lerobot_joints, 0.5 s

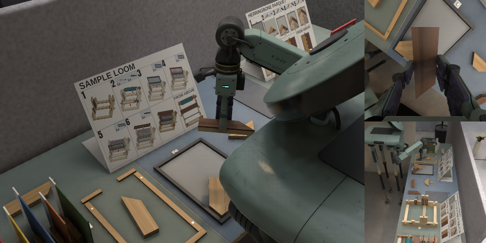R joints 97 109 -52 119 -46 112 -1, 476 -148 1046, -9 9 -99, 62 -77 -12, 43. Torso joints 586. Base. Camera -44 494 1677, 58 -54 -62, -68 -73 0
{"j1.pos": 97.0, "j2.pos": 108.5, "j3.pos": -51.9, "j4.pos": 118.5, "j5.pos": -45.5, "j6.pos": 112.1, "j7.pos": -0.8, "grip.pos": 36, "t1.pos": 586.0, "forward.pos": 0.0, "left.pos": 0.0, "turn_left.pos": 0.0}

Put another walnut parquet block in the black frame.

{"j1.pos": 107.6, "j2.pos": 105.6, "j3.pos": -65.4, "j4.pos": 131.2, "j5.pos": -54.7, "j6.pos": 99.1, "j7.pos": -15.0, "grip.pos": 28, "t1.pos": 586.7, "forward.pos": -0.1, "left.pos": -0.1, "turn_left.pos": 0.0}
